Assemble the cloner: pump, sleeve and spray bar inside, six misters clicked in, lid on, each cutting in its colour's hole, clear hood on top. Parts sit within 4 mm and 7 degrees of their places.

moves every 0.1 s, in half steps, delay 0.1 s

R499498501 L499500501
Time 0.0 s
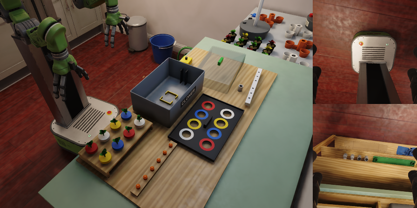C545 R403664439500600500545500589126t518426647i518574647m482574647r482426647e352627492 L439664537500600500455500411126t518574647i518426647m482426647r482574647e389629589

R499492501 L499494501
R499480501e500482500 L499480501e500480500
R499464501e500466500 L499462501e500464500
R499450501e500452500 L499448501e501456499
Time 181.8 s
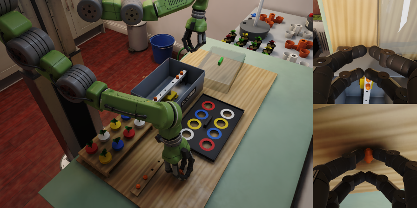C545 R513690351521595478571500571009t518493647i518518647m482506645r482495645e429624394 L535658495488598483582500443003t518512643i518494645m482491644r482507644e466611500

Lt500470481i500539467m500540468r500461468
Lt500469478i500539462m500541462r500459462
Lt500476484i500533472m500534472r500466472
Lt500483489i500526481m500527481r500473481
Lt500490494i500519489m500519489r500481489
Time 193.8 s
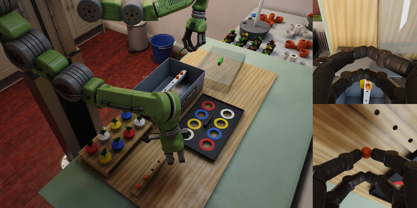C545 R508678359515599501493500600010t518490646i518515646m482506646r482494646e428620392 L535658495488598483582500443000t518507642i518498642m482495642r482504642e466611500

R488500511500462508500 Lt500483489i500526481m500527481r500473481
R488498511497462508500 Lt500490493i500519488m500519488r500481488
R488498511497462508500 Lt500496498i500510495m500511495r500490495
R490498512497462508500 Lt500502501i500501501m500502500r500498500
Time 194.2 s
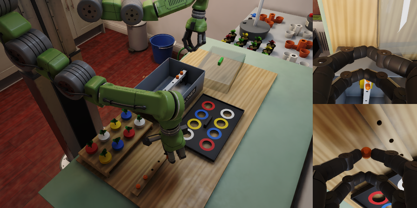C545 R507678361510600503469500595010t518490646i518515646m482506646r482494646e430618392 L535658495488598483582500443000t518507641i518498643m482494642r482504642e466611500

R490498512496462507500 Lt500505502i500495503m500497502r500503502
R490498512496462507500
R488500511496462507500 Lt500501500i500499500m500501500r500499500
R488498511496464507500 Lt500483492i500523485m500523486r500477486
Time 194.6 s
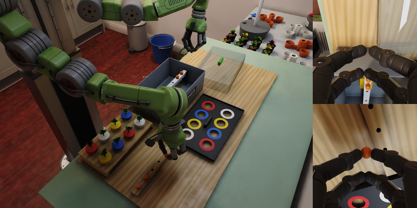C545 R505678364502600502441500581010t518490646i518515646m482506646r482494646e431616393 L535658495488598483582500443003t518513643i518494645m482491644r482507644e466611500

R487500512494464506500 Lt500469482i500540467m500539469r500461468
R487500512494462506500 Lt500469478i500539462m500541462r500459461
R487500512494462506500 Lt500476484i500533472m500534473r500466472
R488498511493462504500 Lt500483489i500527481m500527482r500473481
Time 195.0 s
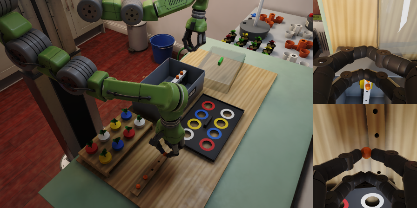C545 R502678367498600498421500562010t518490646i518515646m482506646r482494646e431616396 L535658495488598483582500443000t518506641i518498642m482495642r482504642e466611500

R487500512493462504500 Lt500490494i500519488m500519489r500481488
R488498511493462504500 Lt500496497i500510495m500510495r500490494
R488498514493462504500 Lt500502500i500501500m500501500r500498499
R488498514491462503500 Lt500505502i500495503m500496502r500503502
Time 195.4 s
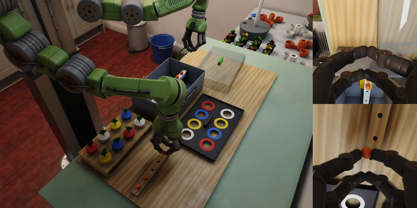C545 R501678369497600492407500538010t518490646i518515646m482506646r482494646e429617399 L535658495488598483582500443000t518509642i518498643m482494642r482505642e466611500

R487498512491462503500 Lm500497502
R487500512491462503500 Lt500500501i500499501m500501501r500499501
R488500511493464501500 Lt500483491i500523485m500523486r500477486
R487500510492464500500 Lt500469481i500540467m500540469r500461468
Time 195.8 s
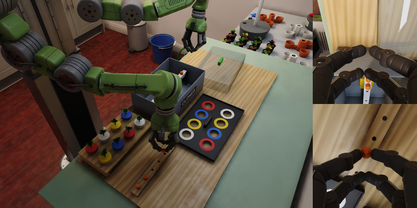C545 R499678372498599485401500511010t518490646i518515646m482506646r482494646e426619402 L535658495488598483582500443000t518511643i518495645m482492644r482506644e466611500

R488500511492462500500 Lt500469478i500540462m500541462r500459461
R488504511492462500500 Lt500476484i500533472m500534472r500466472
R490504510490462498500 Lt500483489i500526480m500527481r500473481
R488506508489462497500 Lt500490494i500519488m500519489r500481488
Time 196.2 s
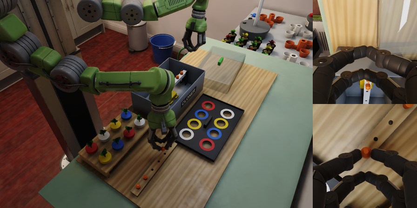C545 R497679373502598479401500487010t518490646i518515646m482506646r482494646e421622406 L535658495488598483582500443000t518507641i518498643m482495642r482504642e466611500

R490508507490462496500 Lt500496497i500510494m500510494r500489494
R491510505490464496500t500510495i500486495m500488494r500512494 Lt500502501i500501500m500502500r500498500
R493514504490464496500 Lt500505502i500495503m500497502r500503502
R494516503489464494500 Li500496503r500503502
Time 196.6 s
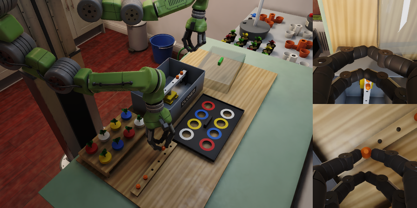C545 R496680375511596474408500460010t518490646i518515646m482506645r482494645e413626408 L535658495488598483582500443000t518509642i518497643m482493642r482505643e466611500

R496516501490464493500 Lt500501501i500500501m500501500r500499500
R496516498490468493500 Lt500483492i500523485m500523486r500477486
R496512498493476493500 Lt500469481i500540466m500539469r500461468
R496508498496486496500 Lt500469477i500539461m500541462r500459461
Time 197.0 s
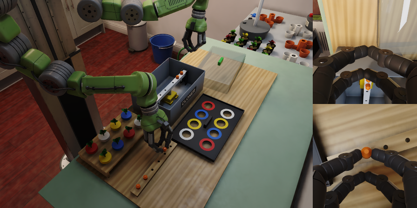C545 R496684375524593471423500436010t518490646i518515646m482505645r482494645e406630410 L535658495488598483582500443000t518508642i518498643m482494642r482504643e466611500

R497502500499494499500 Lt500476484i500533472m500534473r500466472
Lt500483489i500526481m500527482r500473481
Lt500489493i500518488m500519489r500481488
Lt500496497i500510494m500510495r500489494
Lt500502501i500501500m500501500r500498500
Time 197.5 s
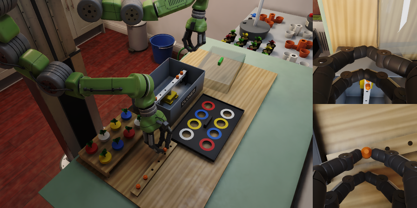C545 R496685375526592471426500433010t518490646i518515646m482506645r482494645e404631411 L535658495488598483582500443000t518508642i518498643m482495642r482504642e466611500

Lt500505502i500495503m500496502r500503502
Lm500497502
Lt500499500i500502500m500503500r500497499
Lt500482491i500525484m500525485r500475485
